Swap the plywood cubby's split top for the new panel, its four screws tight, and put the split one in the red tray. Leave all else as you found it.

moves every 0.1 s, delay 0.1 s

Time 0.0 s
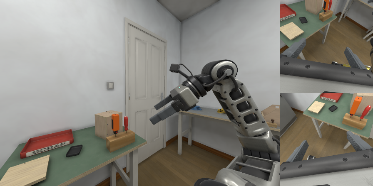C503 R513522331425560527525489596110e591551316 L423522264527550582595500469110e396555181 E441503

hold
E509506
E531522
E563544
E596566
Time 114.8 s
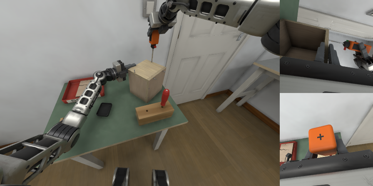C546 R518536397476564573595499532042e574509300 L494575382581500558500400500012e432589282 E503546

hold
hold
hold
hold
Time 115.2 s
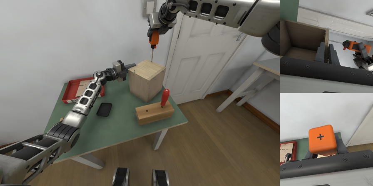C546 R518536397476564573595499532042e575510300 L494575382581500558500400500012e432589282 E503546

hold
hold
hold
hold
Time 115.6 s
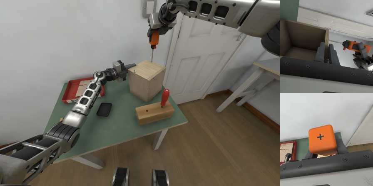C546 R518536397475564573595499532042e575510300 L494575382581500558500400500012e432589282 E503546

hold
hold
R502521501495503499500
R502514502496503500500
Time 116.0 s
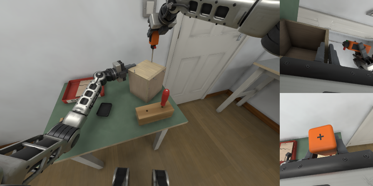C546 R518536397475564573594499534042e575510300 L494575382581500558500400500012e432589282 E503546

R502507502497503500500
R501500502499503500500
R501495501
R501493500 L501499500499500500522
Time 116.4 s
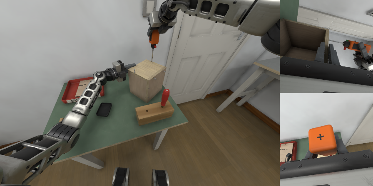C546 R518536397476565572595500531042e574509300 L494575381582500558500400500012e432589281 E503546

R500493500
hold
hold
hold
R500499499 L498501499
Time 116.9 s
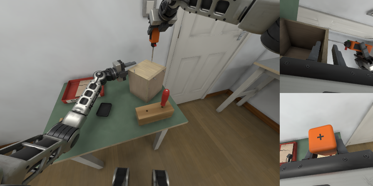C546 R518534397477565573595500531042e573508300 L494575381582500558500400501034e432589281 E503546

R500498499 L495501497
R500494500 L488500492
R500491499 L480500487
R498488497 L473500482
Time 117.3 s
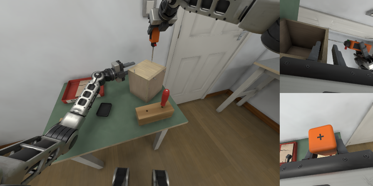C546 R518533397477565573595500531042e573508299 L491575380582501558500400501034e430590279 E503546

R495487493500501500500 L471499480
R486488483500504500500 L478497478
R477490472500506500500 L487495478
R469491463500509500500 L495494479
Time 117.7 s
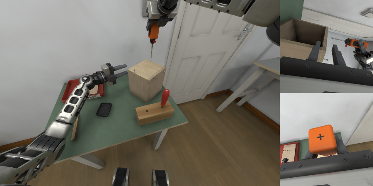C546 R515528393478565573596500528042e572504298 L480574371581501558500400501034e420592271 E503546

R465493457499511500500 L500493480501501500466e494504486
R465498457499512500500 L502492479e494504486
R469501461500513500500 L503491478500500500500e492502485
R477504472500511500500 L502493481e492501487
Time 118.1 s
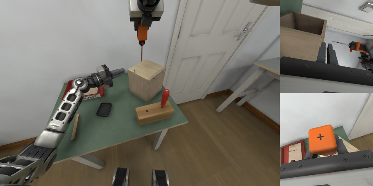C546 R501526376490565575599500513042e566495295 L479571362582500557500400500000e416594264 E503546

R486505483500507500500 L501495486e494501491
R494504493500504500500 L501498493e497501495
L501499498
hold
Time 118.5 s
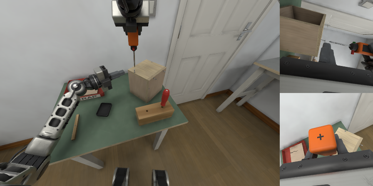C546 R494528367500565576600500501042e559492294 L480569355582501558500400501000e413594260 E503546

hold
hold
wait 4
R500505499
R499509498
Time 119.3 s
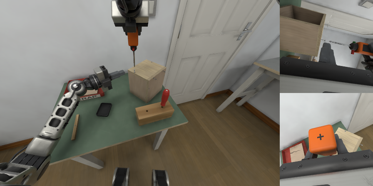C546 R494528367500565576600500500042e559492294 L480569355582500558500400501000e414594260 E503546

R499509499
R500506499499499500500
R500504499
R500504499
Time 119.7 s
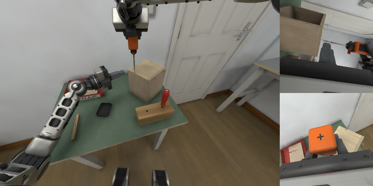C546 R493532367499565576600500501042e559493295 L480569355582500558500400501000e414594260 E503546

R500504500
R501505500
R501506500
R501506500
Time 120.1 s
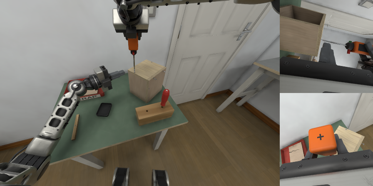C546 R493532367499565576600500501042e560494295 L480569356582500558500400501000e414594260 E503546

hold
R500506500 L500500500
R500507500498500499500
hold
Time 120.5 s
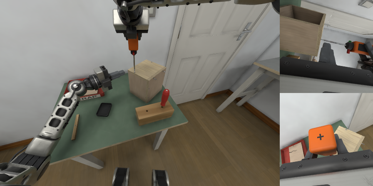C546 R493532367499564576600500502042e560494295 L480569355582500558500400501000e414594260 E503546

R500508500
R500509499
R500511499497501499500
R501514499
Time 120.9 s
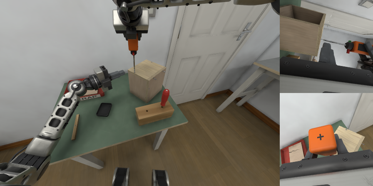C546 R493532367499564577600500502042e560494295 L480569355582500558500400501000e414594260 E503546

R500515499
R500516499496500499500
R500518499
R500519499
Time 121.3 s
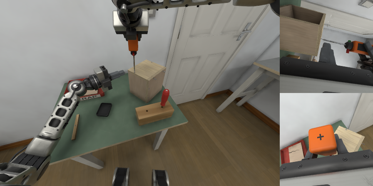C546 R493533367499564577600500501042e560494296 L480568356582500558500400500000e414594260 E503546

R500519499495500499500
R500520499
hold
R501520499
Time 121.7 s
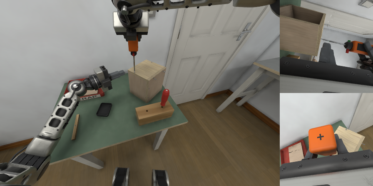C546 R493533367499563577600500502042e560494296 L480568356582500558500400500000e414594260 E503546

hold
R500520499
R500520499
R500520499
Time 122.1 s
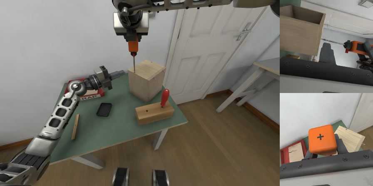C546 R493534367498563577600500502042e560494296 L480568356582500558500400500000e414594260 E503546

hold
R500520500
R501520500
R501520499
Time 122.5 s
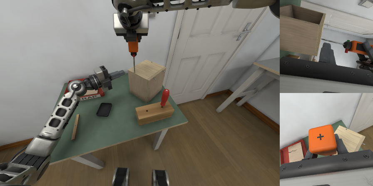C546 R493534367498564577600500502042e560495296 L480568356582500558500400500000e414594260 E503546

R500520499
R500520500
R500520500
hold
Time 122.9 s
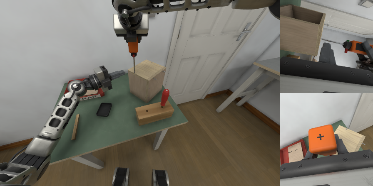C546 R493535367499564577600500502042e560495296 L480568356582500558500400500000e414594260 E503546

R501520499
R501520499
hold
R500521500
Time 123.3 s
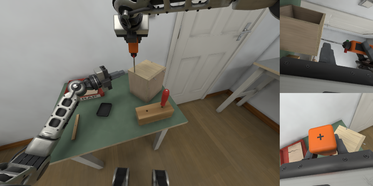C546 R493535367498563577600500502042e560495296 L480568356582500558500400500000e413594260 E503546

hold
hold
R501521500
R501522499494501498500
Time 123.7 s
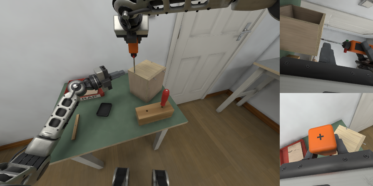C546 R493535367498564577600500502042e560495296 L480568356582500558500400500000e413594260 E503546

R501523499
R501524499
R501525499
R501526499
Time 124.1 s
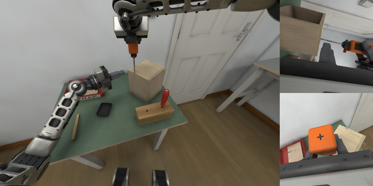C546 R493536367498563577600500502042e560495297 L480568356582500558500400500000e414594261 E503546

R501527499
R501527499
hold
R501527500
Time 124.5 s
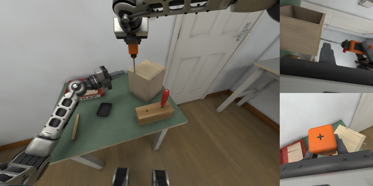C546 R493536367499563578600500502042e560495297 L480568356582500558500400500000e414594261 E503546

hold
hold
hold
hold
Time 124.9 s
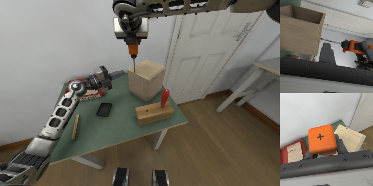C546 R493537367499563577600500502042e560496297 L480568356582500558500400500000e414594261 E503546

hold
hold
R502525499493502499500
R502524500
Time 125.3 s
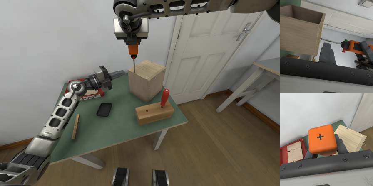C546 R493537367497563577600499504042e560496297 L480568356582500558500400500000e414594261 E503546

R502518501494503499500
R502512502495503500500
R502506502497503500500
R502500502498503501500
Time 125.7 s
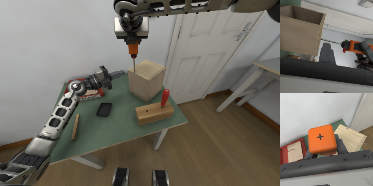C546 R493537367497564576600500503042e561496296 L480568355582500558500400501000e414594260 E503546

R501496501
R502492500
R508488496e506491495 L501495501
R517487492 L501489503500500501500
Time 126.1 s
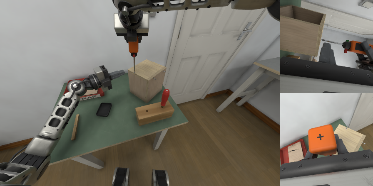C546 R494534367499566575600501501042e560495296 L480568355582500558500400501000e414594260 E503546

R531483486500502503500 L502482507502500504500
R543479480499503507500 L503476509503500507500
R549478475497506515500 L503473511505501510500
R551481472495509522500e562502473 L503473512506501513500
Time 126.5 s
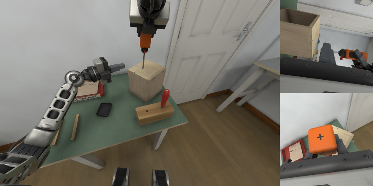C546 R509527360496566575600509498042e574491291 L481559359582505557508400497000e412590266 E503546

R552487470492512526500e563510469 L503476513507501514500
R551492468490514529500e561518466 L503479514507501515500
R549498467489515530500e557525463 L503484514507502515500
R546504467487515531500e551530460 L502487514507503515500
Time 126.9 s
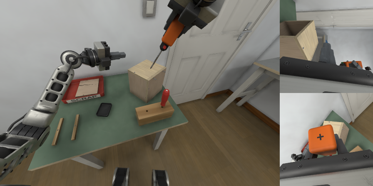C546 R532522346481570569586546476042e602495277 L482549365580517557529405486000e410580279 E503546

R542511468485515530500e543532459 L502492514507503516500
R538516469484516529500 L502496513508503516500
R533521470482516529500 L503500512507504515500
R529524471480515528500 L503504512507505515500
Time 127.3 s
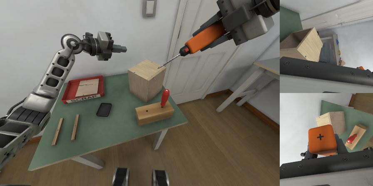C546 R550527332464572559549569446042e622509259 L484546371578530555550417474000e410571288 E503546

R526528473479516526500 L502507512507506516500
R522531475478516525500 L502510511507506516500
R518533477477515525500 L502513510507506515500
R514534479475515523500 L502515510506506515500
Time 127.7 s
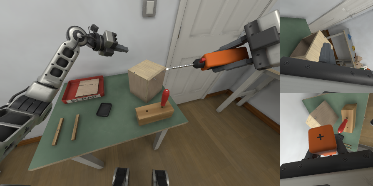C546 R561540321447571546506558419042e630523242 L485549376574542552565435461000e413565294 E503546

R510534482474515521500 L502517509506507515500
R506535484473514520500 L502518507506507514500
R503535487472514519500 L502520506505508514500
R500533490472514518500 L502521506505508515500
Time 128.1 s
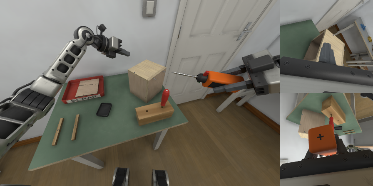C546 R565556313433567531473517405042e631530231 L486557380569554549572455448000e415561297 E503546

R496531494471513516500 L502521505505508513500
R492529497470512515500 L502521503504507511500
R488526501468511514500 L503521503503505508500
R485523504468511512500 L503520502502503504500
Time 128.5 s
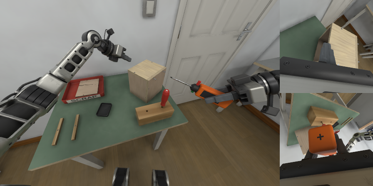C546 R562570311422560516456465417042e631531233 L487567382563563545573473437000e418559299 E503546

R481519510471509510500e495495536 L504520500500501502500e501504499
R477515515476507508500 L504519499e504510497
R480509516485505504500 L503515499
R485506512492502502500 L503511499
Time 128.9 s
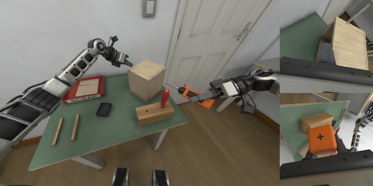C546 R553578316415553503455430445042e629529249 L489575382562565544572475436000e420562299 E503546

R492501506 L501504499
R498499502
hold
L500500500
hold
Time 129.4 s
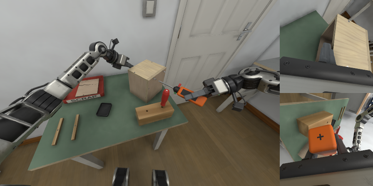C546 R550579318415552501455427448042e627529255 L489577382562565545572475436000e420563298 E503546

hold
R495500502500501500500 L502500498500501500500
R491500505501502501500 L504500497
R492500505 L504500497
R495499504 L504500497
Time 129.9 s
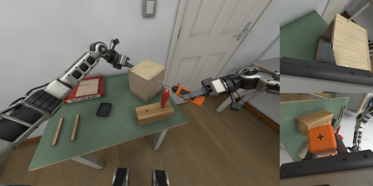C546 R548579319414552503454427449042e626529256 L490577381562565544572475435000e420564298 E503546

R496499503 L503500497
R497499502 L503500497500501500500
R498498502 L504500497
R497497502 L505500496500502499500
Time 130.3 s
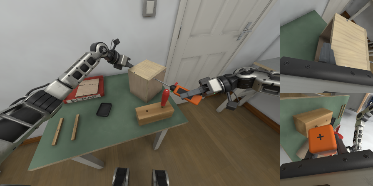C546 R547579321414551503455427449042e626529258 L491577381562565544572476435000e420564298 E503546

L506500496
R498498502 L506500495
hold
L506500496
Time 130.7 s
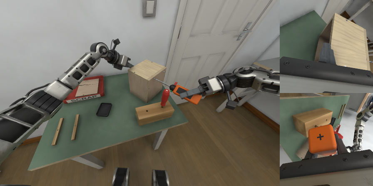C546 R546579321414552503454427449042e626529258 L491577380562564545572476435000e420564298 E503546

hold
hold
hold
hold
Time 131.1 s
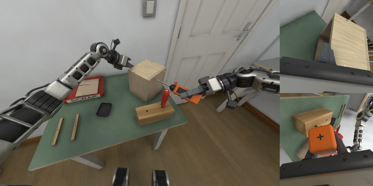C546 R546579321414552503454427449042e626529258 L491577380562564545572476435000e420564298 E503546

R497497503 L508500494
R495497504 L511500493499503499500
R494497505502501501500 L512500492
R494497505 L512500492
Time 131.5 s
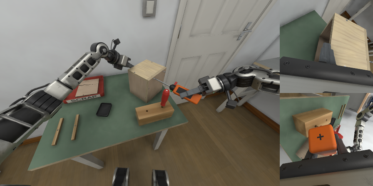C546 R546579321415552503454427449042e625529259 L491577380562565545572476435000e420564298 E503546

R494496505 L512500492499504498500
R493496506 L513500491
hold
R493496507 L514500491
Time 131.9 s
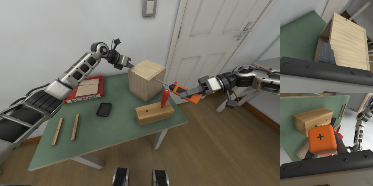C546 R546579321415552503454428449042e625529259 L491577380561565545572477435000e420564298 E503546

hold
R493496507
R493496507
R492496507
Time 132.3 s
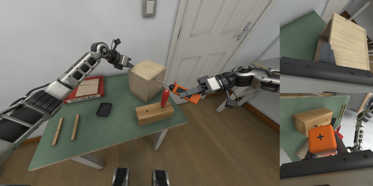C546 R546579321415553503454428449042e625529259 L491577380562565545572477434000e420564298 E503546

hold
hold
R493495507
R493495507
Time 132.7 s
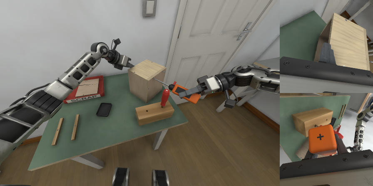C546 R545579322415553503454428448042e625529260 L491577380562565545572477434000e420564298 E503546

R492496507
hold
hold
R493495507
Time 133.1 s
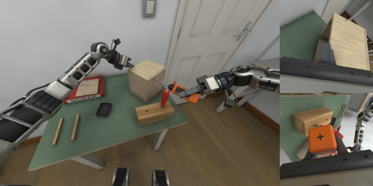C546 R545579322415553503454428448042e625529260 L491577380562565545572477434000e420564298 E503546

R492495507
hold
R492496507 L514500490
R492496508
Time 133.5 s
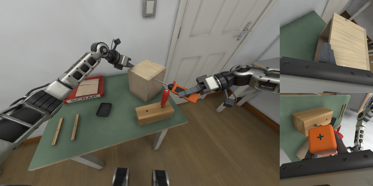C546 R545579322415553503453428449042e625528260 L491577380562565545572477434000e420564298 E503546

R492495508 L515500490
R491495508 L516500489
R491495508
R491495508 L517500489498505497500
